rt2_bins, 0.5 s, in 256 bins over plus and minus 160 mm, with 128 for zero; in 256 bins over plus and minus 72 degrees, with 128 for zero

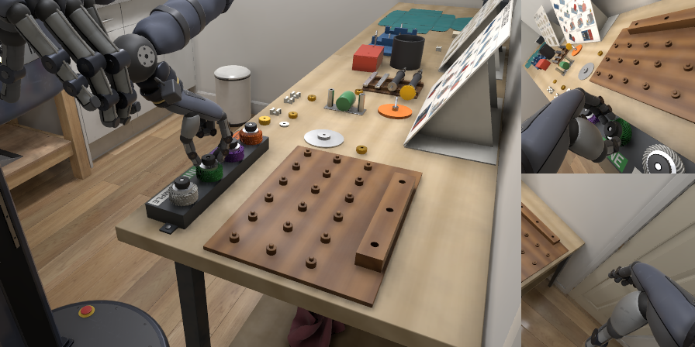R 440 -279 331, 0 0 -100, 100 0 0, 96, tips 15 -12 123, 21 106 124, 4 106 125, -13 107 122, -28 104 102. L 411 81 78, 1 0 -100, -68 -74 0, 28, tips 15 -25 124, 24 -68 126, 6 -69 126, -10 -40 66, -21 -39 59. Base. Camera 703 -587 472, -24 83 -51, 96 27 -1

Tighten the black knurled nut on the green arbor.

0 128 128 128 128 128 128 0 128 128 128 128 128 128 128 128 128 128 128 128 128 128 128 128 128 128 128 128 128 187 128 126 128 128 130 128 128 130 128 128 128 128 128 128 128 128 128 128
